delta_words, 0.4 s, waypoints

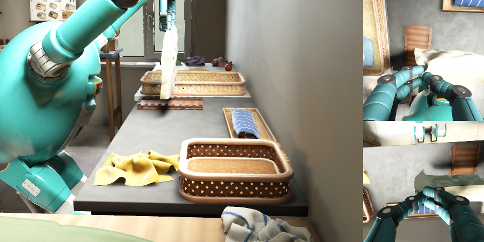R -53 74 1365, 1 100 0, 5 0 100, 0, tips 0 -5 143, 12 7 145, -12 7 146. L -44 74 1566, 0 100 -1, -5 -1 -100, 0, tips 0 6 143, 12 -8 146, -12 -7 146. Base. Camera 391, 0 27 96, 100 0 0

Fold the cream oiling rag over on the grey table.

R down 1 near 1 tipaway 0t500512494i500490495m500489495 L down 1 away 1 tipaway 0t500489495i500511495m500510495 B496474500
